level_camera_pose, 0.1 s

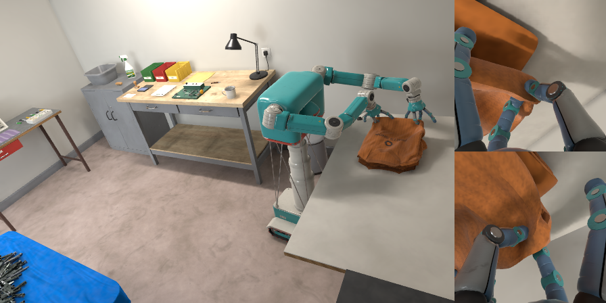R 644 1082 1690, 41 88 23, 42 -40 81, 2, tips 0 -10 122, 75 0 122, 0 6 126, -76 0 121. L 827 1085 1589, 17 96 -21, 73 2 68, 2, tips 0 1 122, 75 0 122, 0 -15 122, -75 0 122. Base. Camera 2000, -13 54 83, 97 23 0
R661770672541588523542460581002t500500500i500500500m500500500r500500500 L707771647517596479573502568002t500500500i500500500m500500500r500500500 B500500500

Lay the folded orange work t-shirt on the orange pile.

R661771673541588523542460581000t500527479m500457455 L707772648517596480573502568000t500474477i501500500m500539466
